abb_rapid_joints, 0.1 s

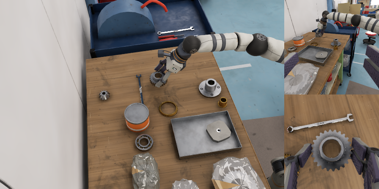R joints 122 33 85 38 84 68 20, 680 -392 918, 52 -13 -84, -24 -97 0, 78. L joints 136 104 93 141 -27 -39 136, 292 158 1082, 38 -91 -12, -92 -38 -4, 120. Torso joints 390. Camera 814 398 1840, -4 -61 -79, -99 14 -6
T_ROB_R: MoveAbsJ [122.0,32.9,85.2,37.6,84.1,68.0,19.6], vmax, fine, tool0;
T_ROB_R: g_MoveTo 77.8;
T_ROB_L: MoveAbsJ [135.6,103.8,93.2,141.3,-26.6,-38.6,136.5], vmax, fine, tool0;
T_ROB_L: g_MoveTo 120.0;
Set_torso [390.2];

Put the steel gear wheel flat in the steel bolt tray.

T_ROB_R: MoveAbsJ [124.8,36.1,85.7,49.3,84.7,69.9,20.5], vmax, fine, tool0;
T_ROB_R: g_MoveTo 67.9;
T_ROB_L: MoveAbsJ [135.6,104.0,93.0,141.3,-26.6,-38.7,136.3], vmax, fine, tool0;
